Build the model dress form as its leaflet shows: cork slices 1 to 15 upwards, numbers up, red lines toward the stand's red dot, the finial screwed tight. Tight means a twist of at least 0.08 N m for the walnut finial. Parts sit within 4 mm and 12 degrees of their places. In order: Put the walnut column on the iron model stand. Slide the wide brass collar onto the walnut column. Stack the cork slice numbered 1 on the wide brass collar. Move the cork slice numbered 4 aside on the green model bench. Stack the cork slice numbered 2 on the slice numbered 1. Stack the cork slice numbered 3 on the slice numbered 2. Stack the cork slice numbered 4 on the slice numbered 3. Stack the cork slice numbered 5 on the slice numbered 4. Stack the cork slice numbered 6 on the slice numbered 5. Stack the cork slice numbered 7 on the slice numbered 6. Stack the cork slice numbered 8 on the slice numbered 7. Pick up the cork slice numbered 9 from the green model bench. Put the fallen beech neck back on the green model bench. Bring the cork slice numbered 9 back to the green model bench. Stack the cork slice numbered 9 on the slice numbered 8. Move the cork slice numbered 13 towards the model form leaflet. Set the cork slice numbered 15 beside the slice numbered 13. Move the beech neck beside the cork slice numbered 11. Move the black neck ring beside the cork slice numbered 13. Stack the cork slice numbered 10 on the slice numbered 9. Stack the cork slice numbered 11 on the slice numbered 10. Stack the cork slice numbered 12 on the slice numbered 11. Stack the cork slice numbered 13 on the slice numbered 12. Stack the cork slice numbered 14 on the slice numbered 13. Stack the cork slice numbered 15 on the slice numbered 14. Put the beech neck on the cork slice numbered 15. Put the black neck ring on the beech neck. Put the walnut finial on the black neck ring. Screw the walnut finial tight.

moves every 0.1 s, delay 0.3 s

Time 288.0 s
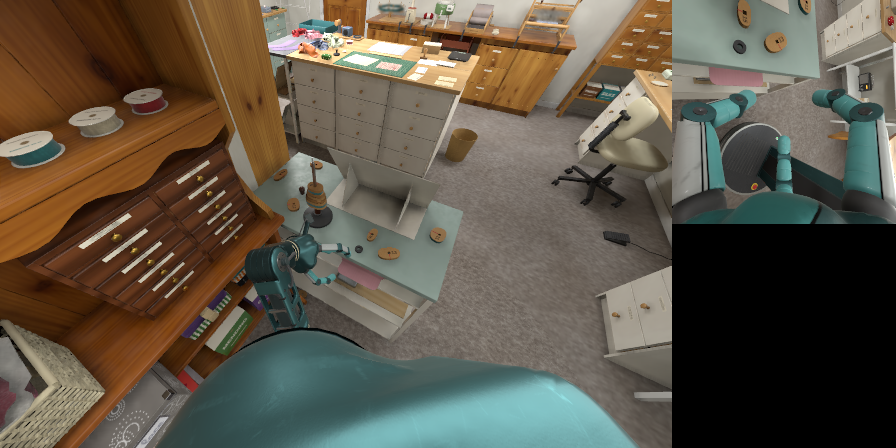C552 R499644329572566521551471419075t500454653i540523653m460523652e486648262 E476552

R494519506490474488500
R497518505490474487500
R499518504490475487500
R501517504490475487500
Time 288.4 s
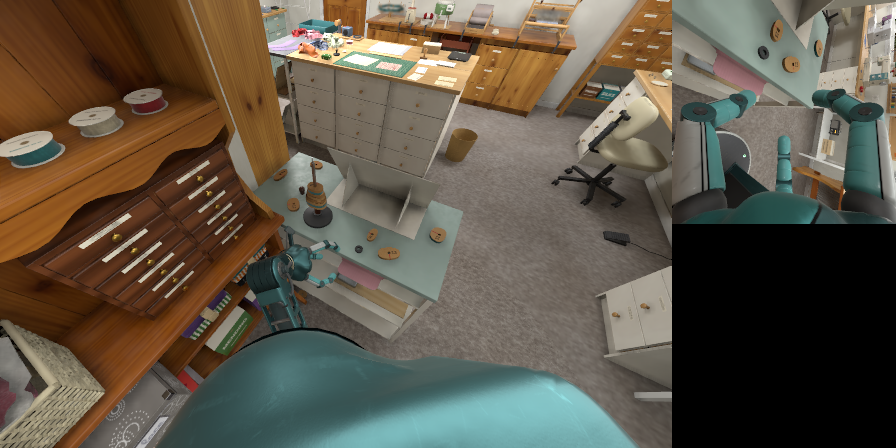C552 R494652333572557540569449448075t500454653i540523653m460523652e489650255 E476552

R503516503490474487500
R504515503491474487500
R504514503491474487500
R504514503491474486500
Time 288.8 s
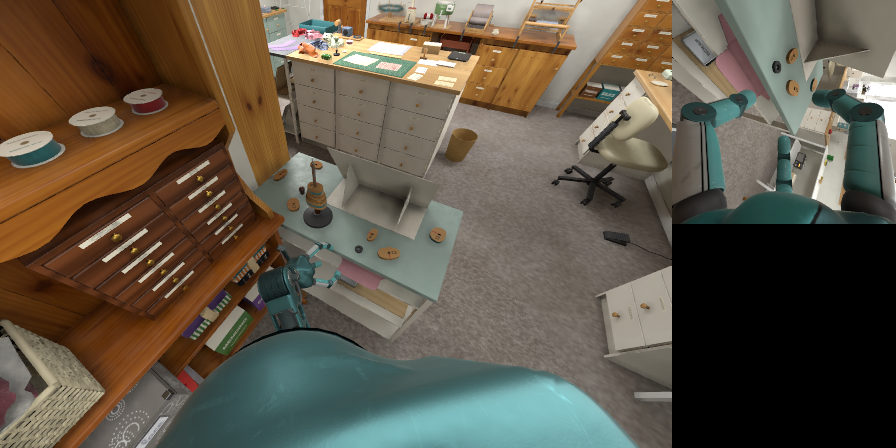C552 R494660335564551557570430484075t500454653i540523653m460523652e493651248 E476552

R503513502491474487500
R502512502492473487500
R501512502492473488500
R500511502492473488500
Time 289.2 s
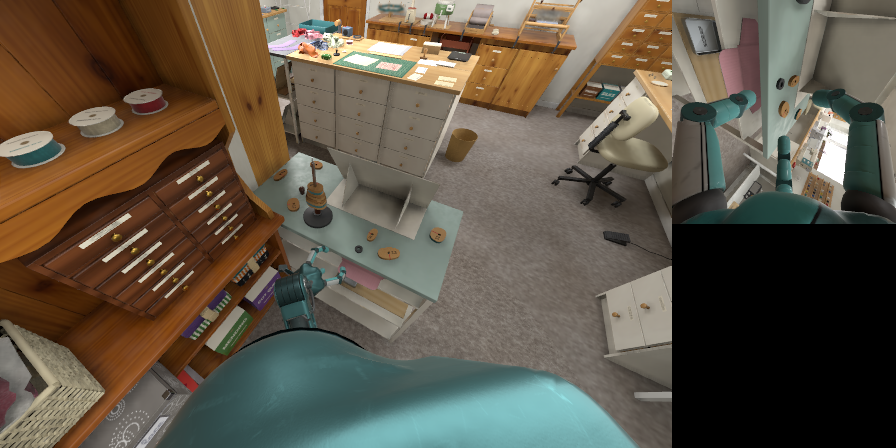C552 R495666337548549573554418519075t500454653i540523653m460523652e496651242 E476552

R498511502492473488500
R497512502493473489500
R495511502493472489500
R494511501492472489500
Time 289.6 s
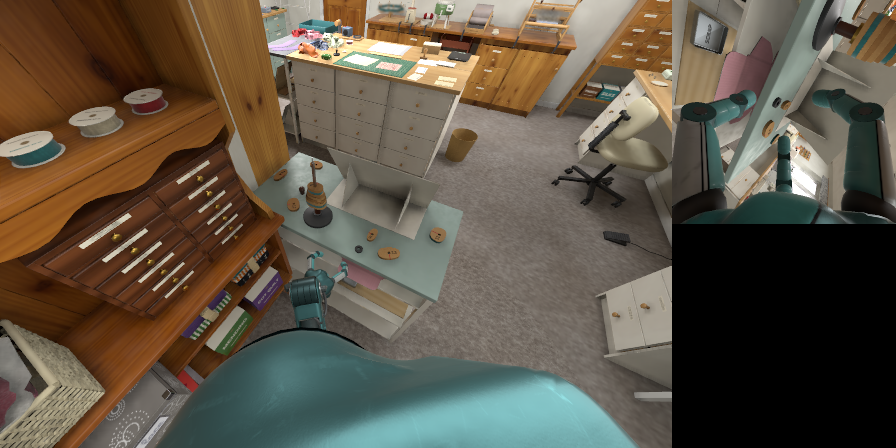C552 R495671338526551582525415545075t500454653i540523653m460523652e496651239 E476552

R493511502492472489500
R493511502493472490500
R493511502493472490500
R492511501492472490500
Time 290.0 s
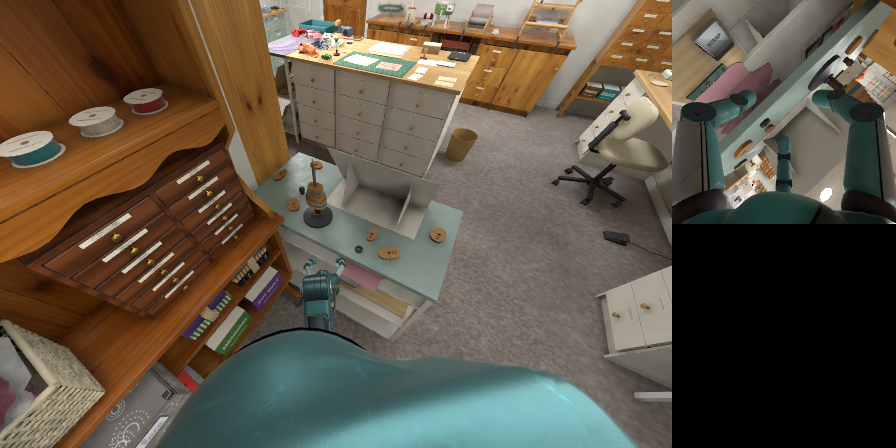C552 R492676338501558581490419558075t500454653i540523653m460523652e496651239 E476552

R492510501492472491500
R493509501491472491500
R493508501491472491500
R494508501491472491500
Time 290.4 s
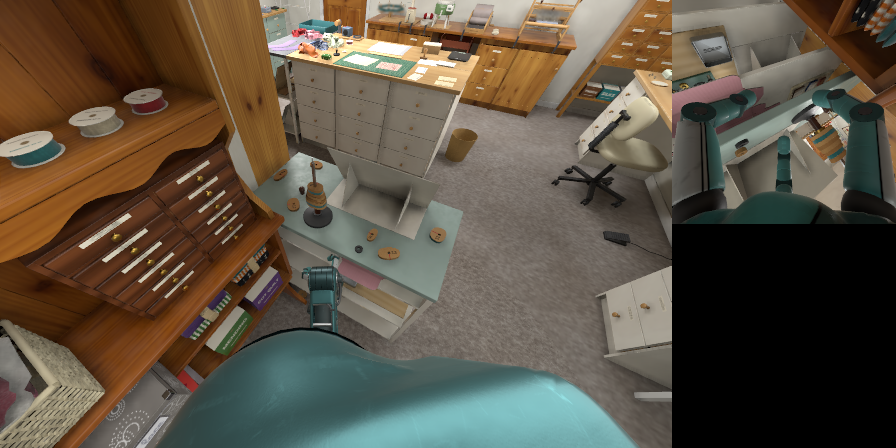C552 R488681339478568570455430554075t500454653i540523653m460523652e495651245 E476552

R494507501491472491500
R495504500491472492500
R496503500491473492500
R498501500492478493500
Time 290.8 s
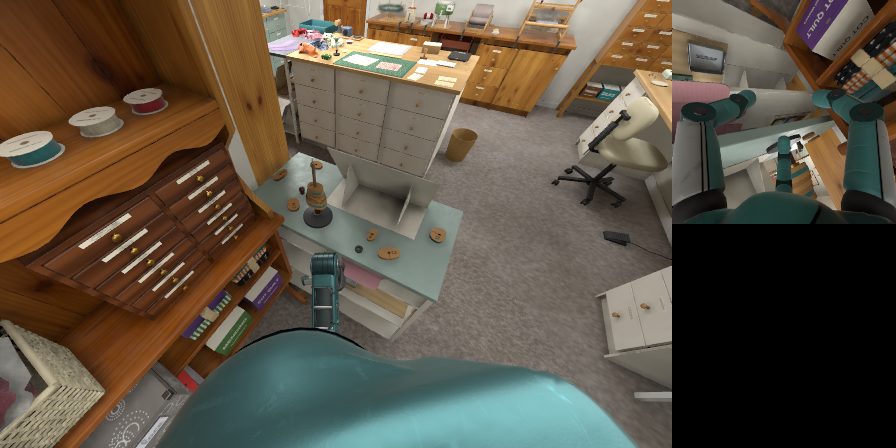C552 R485685338462580547427443538075t500454653i540523653m460523652e495650254 E476552

R499500500494484495500
R499500499497492498500
hold
R500500500500500500500
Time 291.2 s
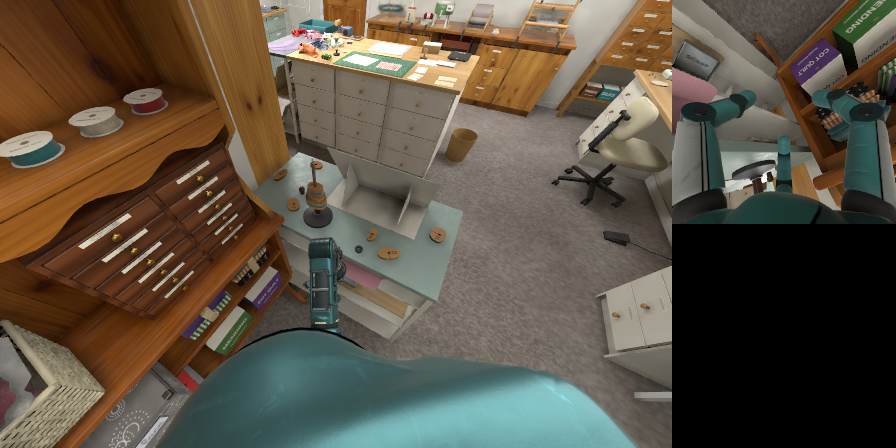C552 R484686338459589522412455515075t500454653i540523653m460523652e494648264 E476552

hold
hold
R500502500
R500505500e500506500
R500510499e500512500
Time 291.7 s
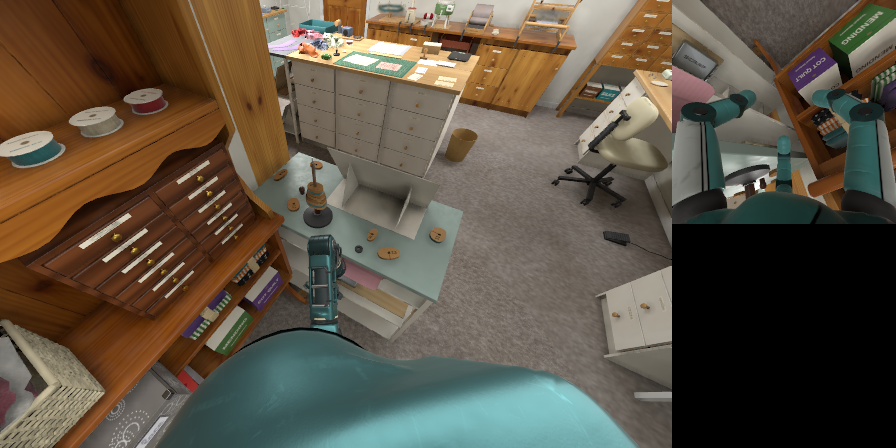C552 R483686338459589519411457511075t500454653i540523653m460523652e494648266 E476552

R500514500e500516501
R500518500e500519500
R500522500e500521500
R500525500e500522499
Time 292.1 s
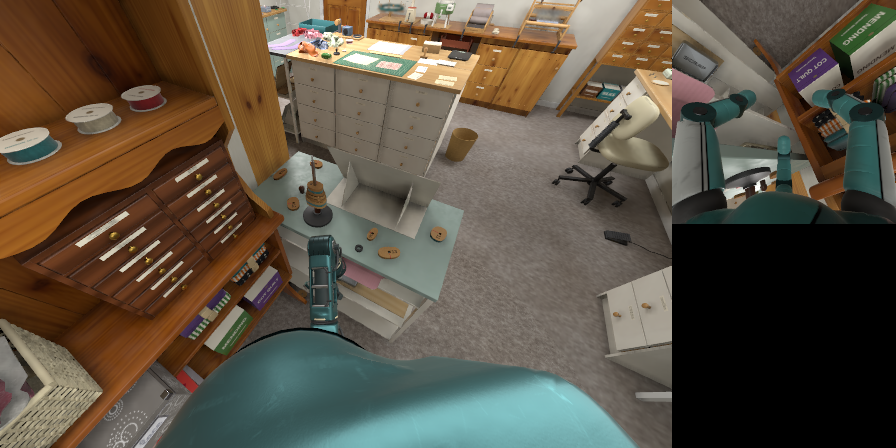C552 R483686338459589519411457511075t500454653i540523653m460523652e494648266 E476552

R500527500e500522499
R500524500e500522499
R500523500e500521500
R500520500e500521500
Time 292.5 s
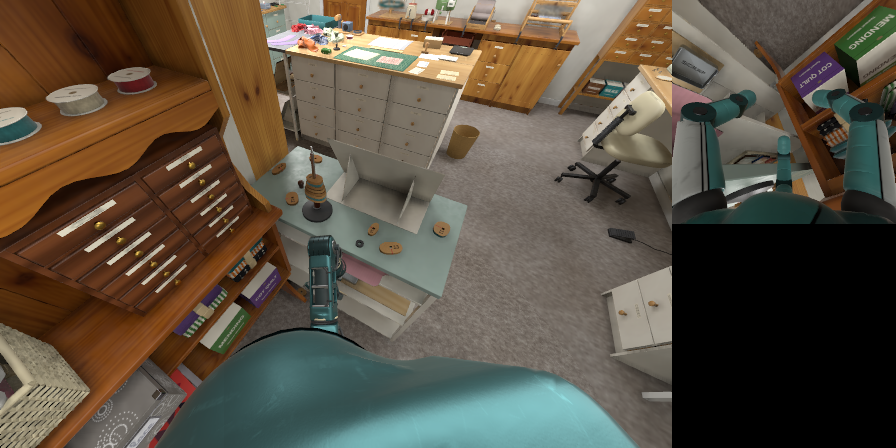C552 R483687338459589519411457511075t500454653i540523653m460523652e494648266 E476552

R500520500e500521500
R500521500e500521500
R500520500e500521500
R500521500e500521500
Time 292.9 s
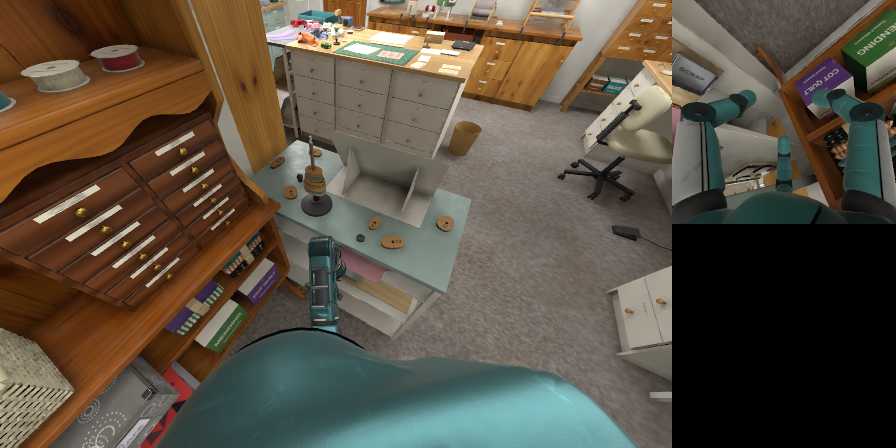C552 R483688338459589519411456511075t500454653i540523653m460523652e494648266 E476552

R500520500e500521500
R500521500e500521500
R500521500e500521500
R500522500e500521500
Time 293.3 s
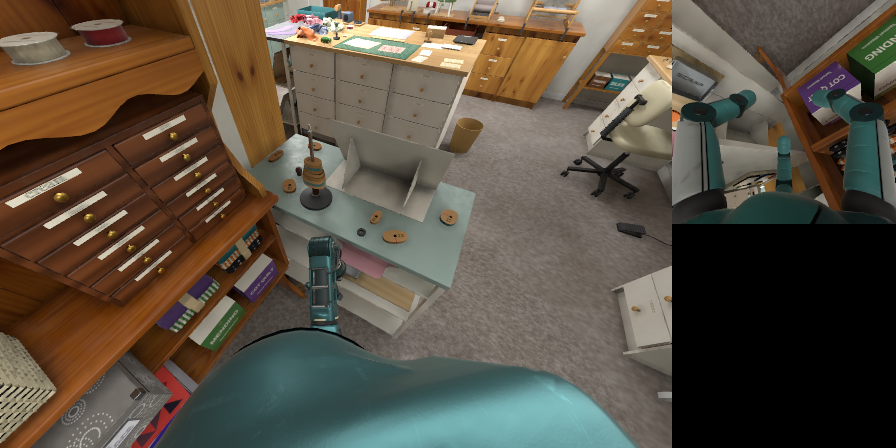C552 R483688338459589519411457511075t500454653i540523653m460523652e494648266 E476552

R500521500e500521500
R500521500e500521500
R500520500e500521500
R500520500e500521500
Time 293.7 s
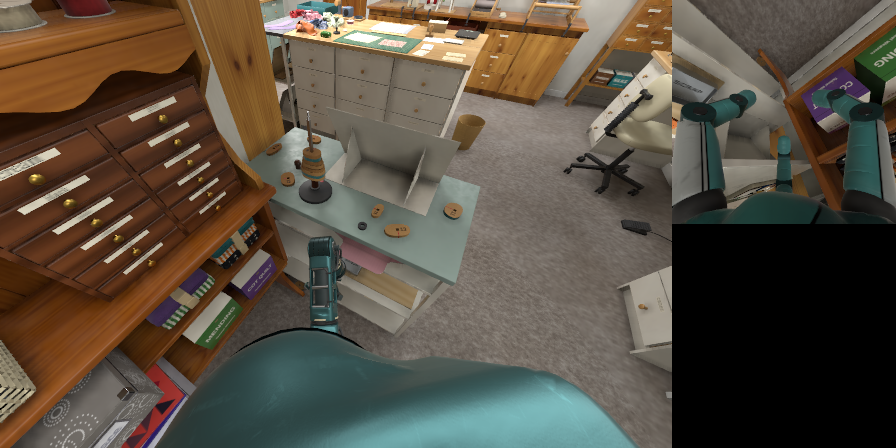C552 R483688338459589519411457511075t500454653i540523653m460523652e494648266 E476552

R500520500e500521500
R500521500e500521500
R500520500e500521500
R500521500e500521500
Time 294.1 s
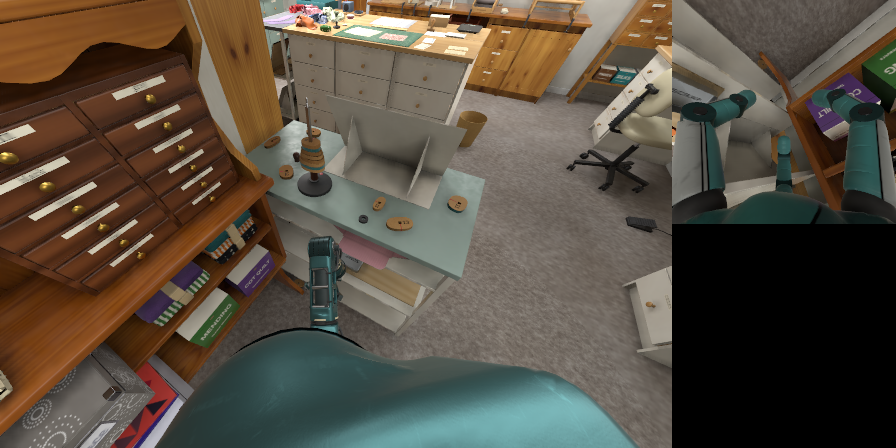C552 R483688338459589519411457511075t500454653i540523653m460523652e494648266 E476552

R500521500e500521500
R500521500e500521500
R500520500e500521500
R500521500e500521500
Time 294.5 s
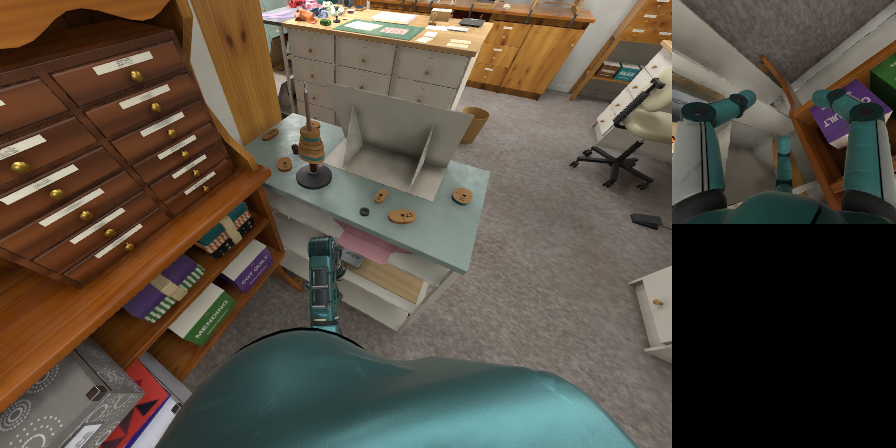C552 R484688338459589519411457511075t500454653i540523653m460523652e494648266 E476552

R500519500e500521501
R500516500e500521502
R500511500e500516502
R500507500e500509501
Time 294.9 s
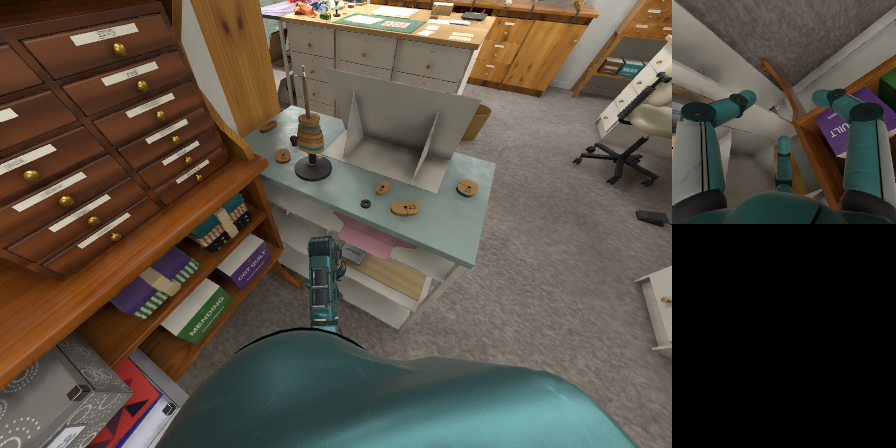C552 R484688338459589519411457511075t500454653i540523653m460523652e494648266 E476552

R500503500
hold
hold
R500502500
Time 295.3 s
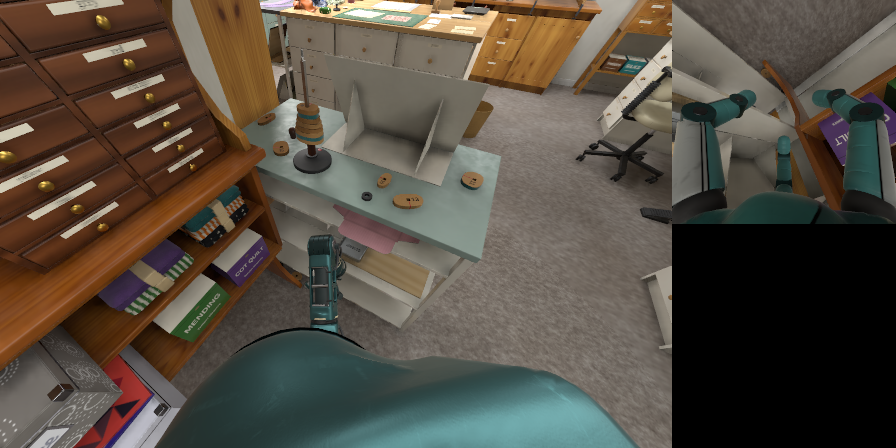C552 R484686338459589519411457511075t500454653i540523653m460523652e494648266 E476552

R500505500e500504500
R500509500e500509500
R500513500e500514500
R500516500e500518500
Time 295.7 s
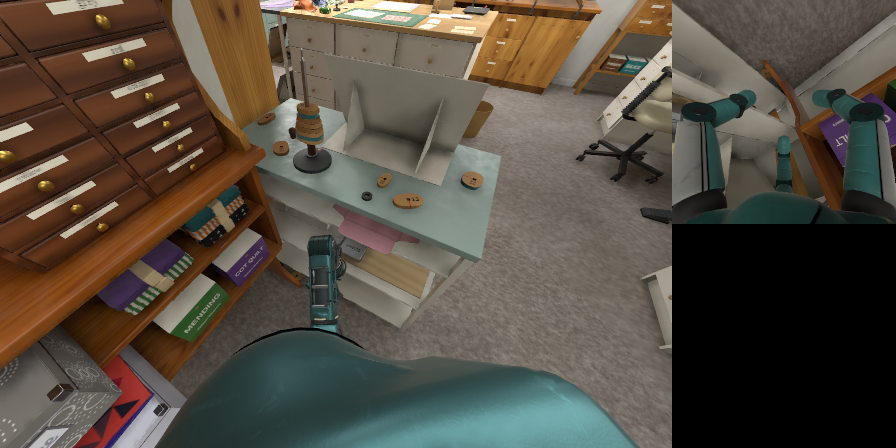C552 R484687338459589519411457511075t500454653i540523653m460523652e494648266 E476552

R500520500e500521500
R500524500e500522499
R500527500e500522499
R499526500e500522499
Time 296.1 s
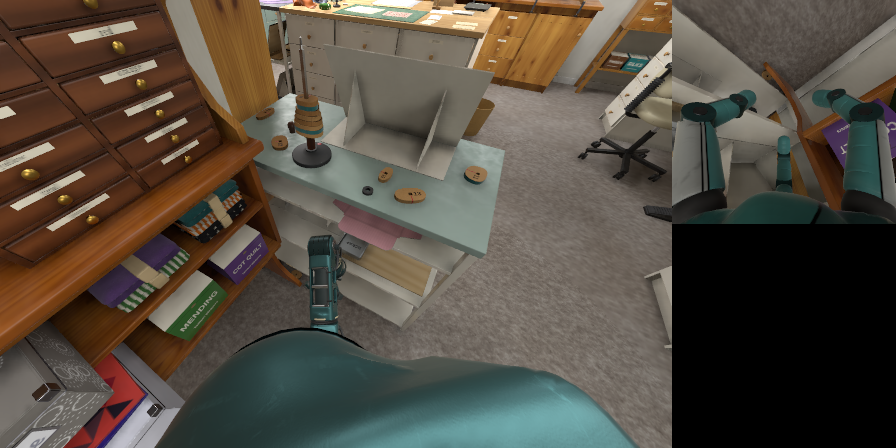C552 R484686338459589519411457511075t500454653i540523653m460523652e494647266 E476552

R500524500e500522499
R500522500e500521500
R500520500e500521500
R500520500e500521500
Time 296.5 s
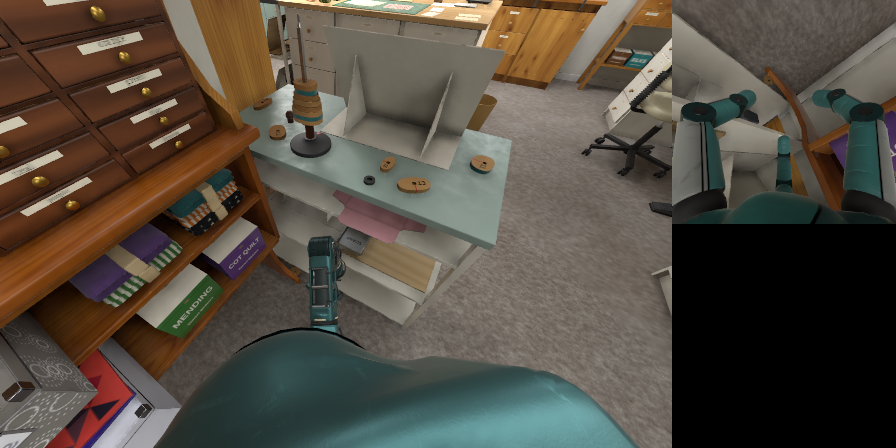C552 R483688338459589519411457511075t500454653i540523653m460523652e494647266 E476552

R500521500e500521500
R500521500e500521500
R500522500e500521500
R500521500e500521500
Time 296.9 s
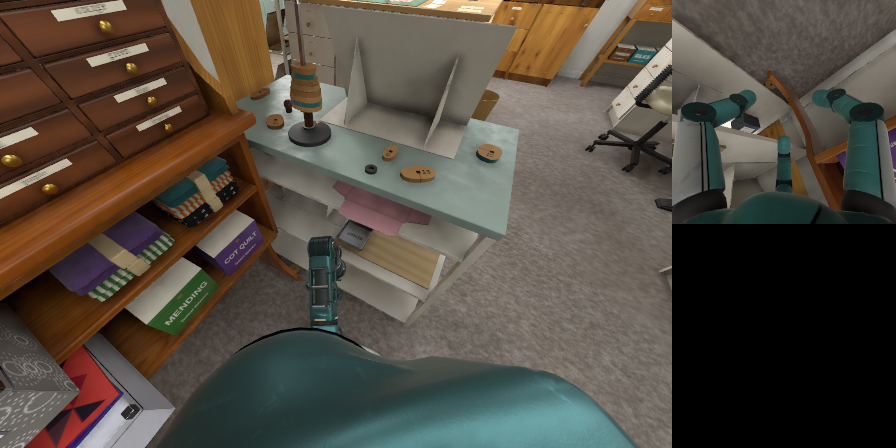C552 R483688338459589519411457511075t500454653i540523653m460523652e494647266 E476552

R500520500e500521500
R500520500e500521500
R500520500e500521500
R500521500e500521500
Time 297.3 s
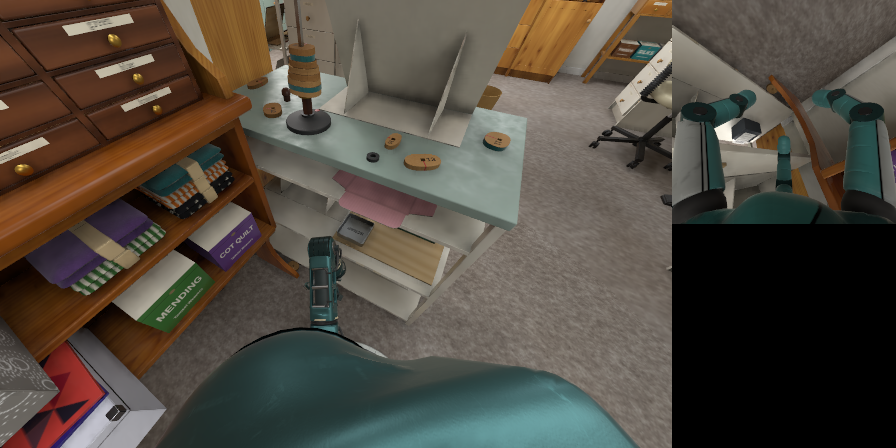C552 R483688338459589519411457511075t500454653i540523653m460523652e494647266 E476552

R500522500e500521500
R500521500e500521500
R500520500e500521500
R500521500e500521500
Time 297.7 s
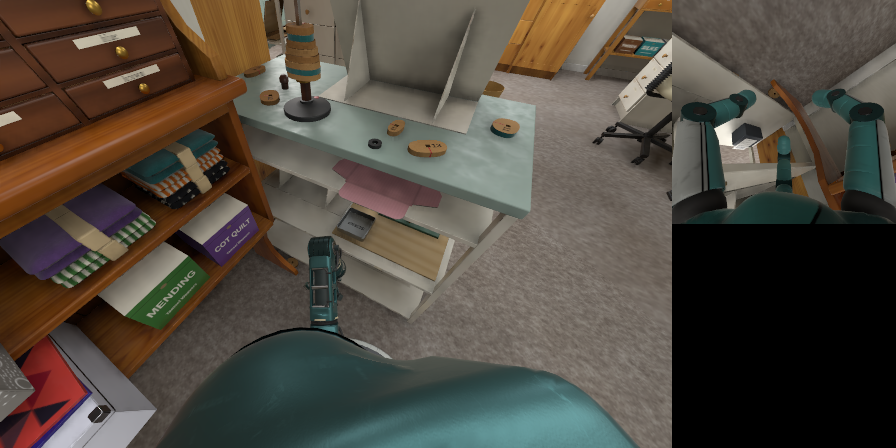C552 R483688338459589519411457511075t500454653i540523653m460523652e494647266 E476552

R500521500e500521500
R500521500e500521500
R500520500e500521500
R500520500e500521500
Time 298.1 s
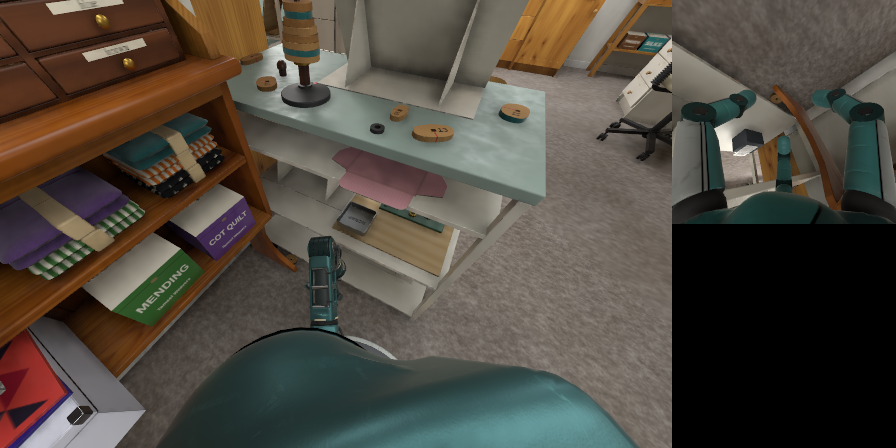C552 R483688338459589519411457511075t500454653i540523653m460523652e494647266 E476552

R500521500e500521500
R500521500e500521500
R500518500e500521501
R500513500e500519502
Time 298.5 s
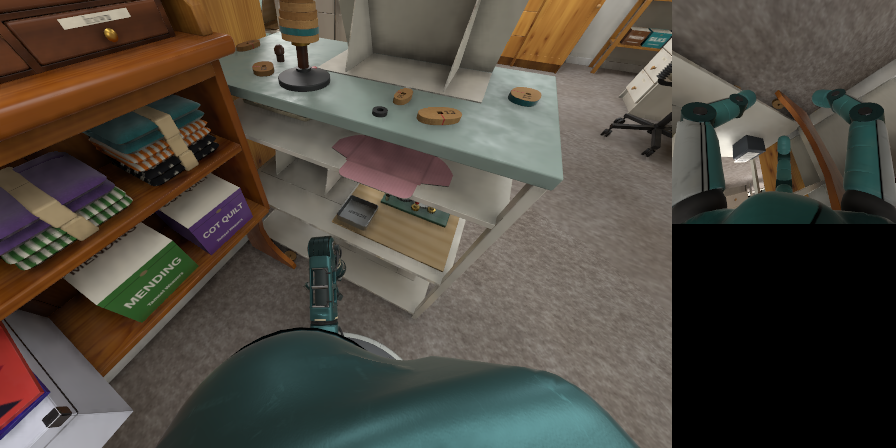C552 R483688338459589519411457511075t500454653i540523653m460523652e494647266 E476552

R500508500e500512501
hold
R500501500
hold
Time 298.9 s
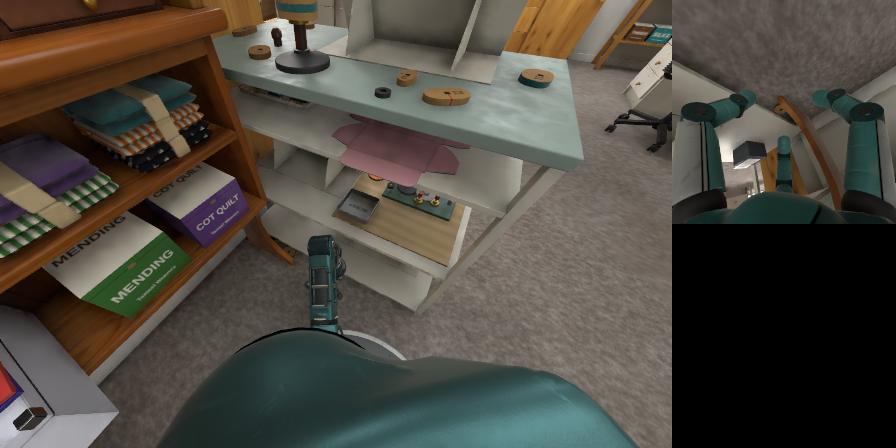C552 R483686338459589519411457511075t500454653i540523653m460523652e494647266 E476552

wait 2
R500502500
R500508500e500508500
R500516500e500517500
R500522499e500522500
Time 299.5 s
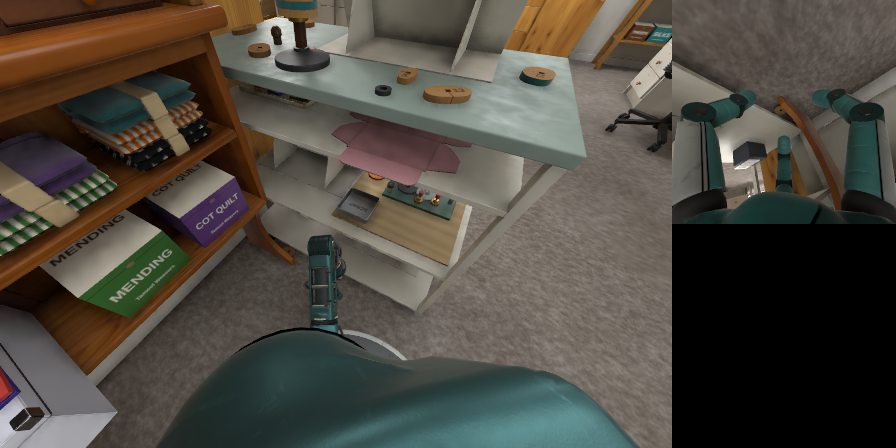C552 R483686338459589519411457511075t500454653i540523653m460523652e494648266 E476552

R500523500e500522500
R500520500e500521501
R500513500e500516501
R500505500
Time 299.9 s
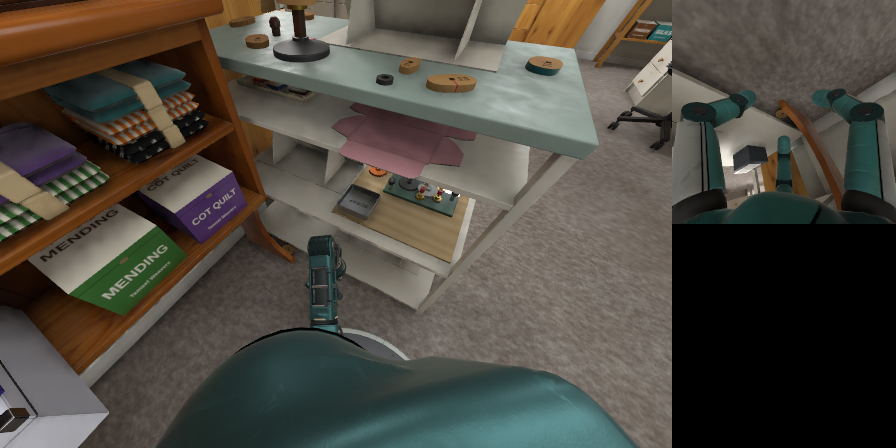C552 R483687337459589519411457511075t500454653i540523653m460523652e494648266 E476552

hold
hold
hold
R502507506502505502500t500502500i498499500m501499500
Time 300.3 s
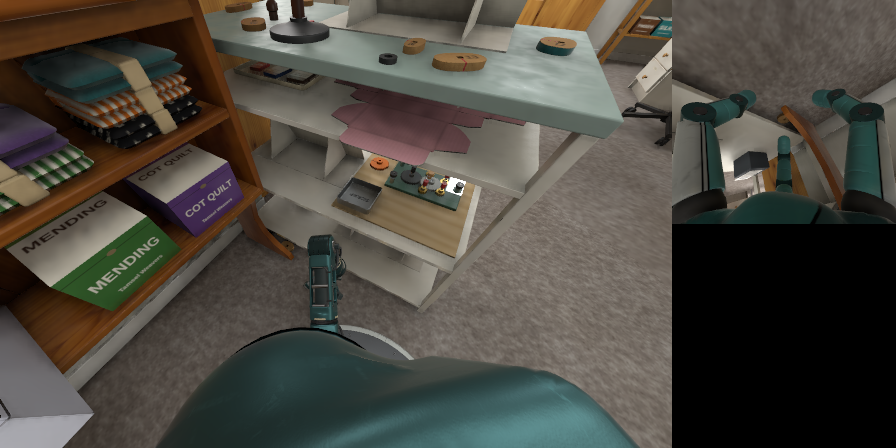C552 R483686337459589519411457511075t500454653i540523653m460523652e494648266 E476552

R504514512505511504500t500506500i496497500m504498500
R507520517507518506500
R509524520508523508500t500505500i495497500m504497500
R511525519508525510500t500502499i498499499m502499499
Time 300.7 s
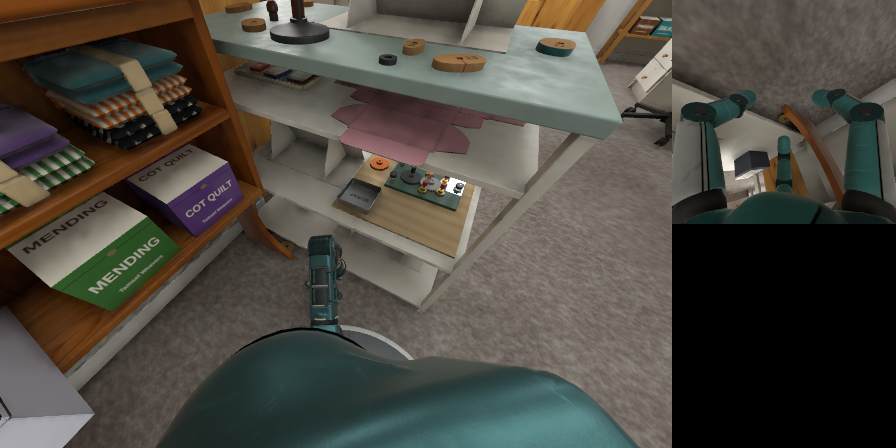C552 R484687339459589521411455513074t500455653i539523653m460523652e494648266 E476552

R511524516508526510500t500506499i494496499m506496499
R511522513508526511500t500501500i499499500m501500500
R512521511507526511500t500503499i495497499m504498499
R512519509506525512500t500498500i501501500m499500500
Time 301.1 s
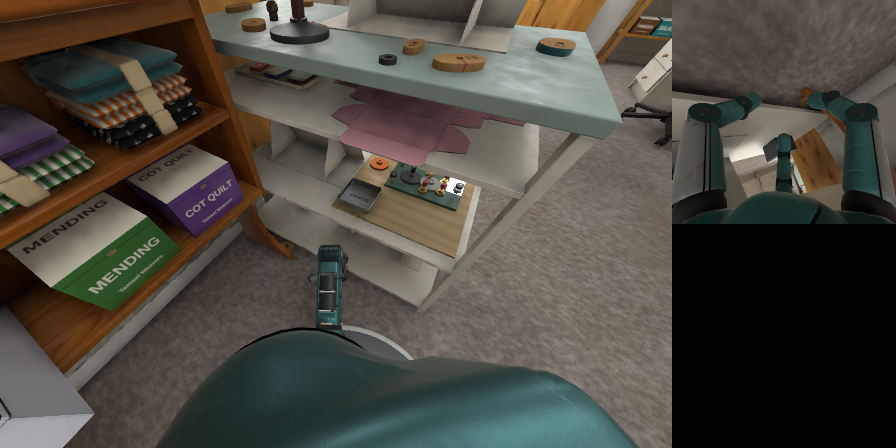C552 R487697347458580543425443533063t500461653i534520652m465520652e496649263 E476552

R510516507506521510500
R505508504504512506500m499501501
R502502501501504502500
R500500500
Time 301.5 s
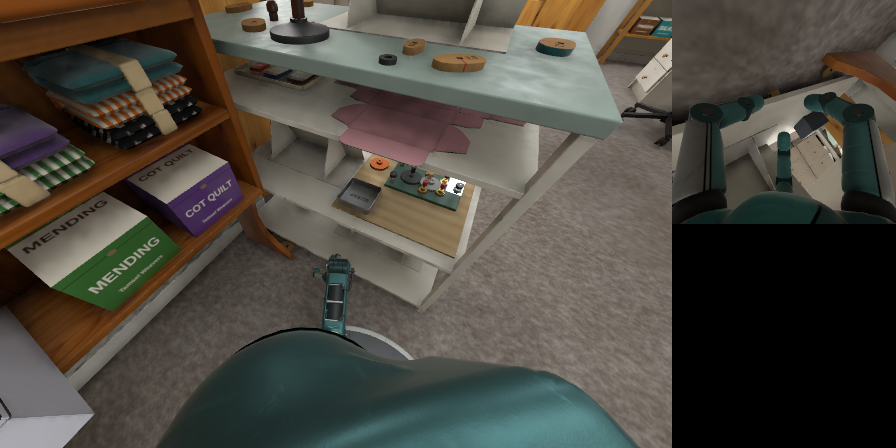C552 R492705353467568565452428551055t500464652i531518652m468518651e497649259 E476552

hold
hold
R499502505499505501500
R498504511498511504500
R497506517497517506500
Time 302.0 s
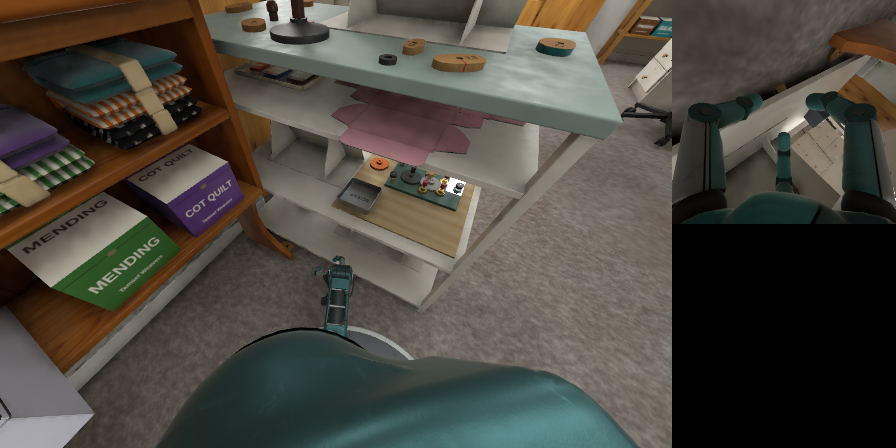C552 R494707354470564570462424553059t500462652i533519652m467519652e497650258 E476552

R496507521496522508500
R496508523495524508500
R496509522495525508500
R497508520496523508500
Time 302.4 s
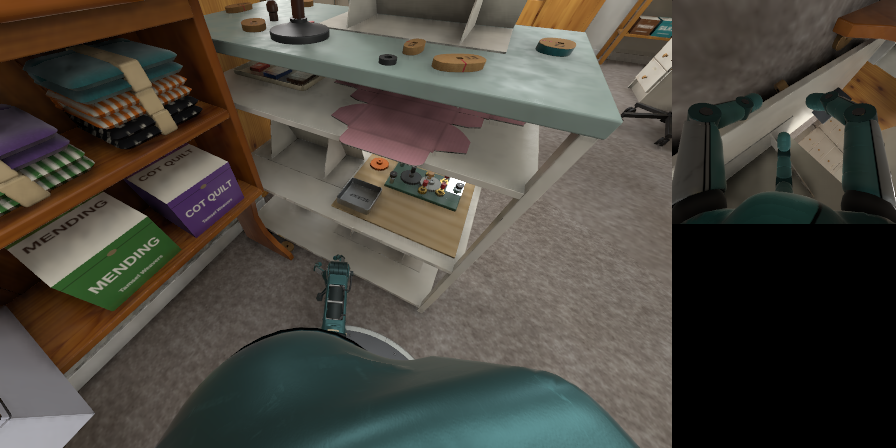C552 R493709358478565573474424560059t500462652i533519652m467519652e497649262 E476552

R497508518497519507500
R497511515502505505500
R496514511507492502500
R499512508508488501500
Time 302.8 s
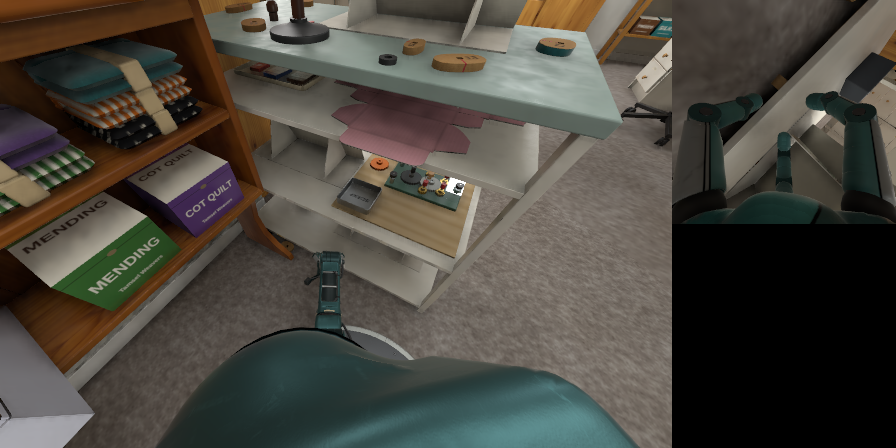C552 R492713368496568573506427568059t500462652i533519652m467519652e495645273 E476552

R501507506507491501500
R502504503505494501500
R502502502503496500500
hold
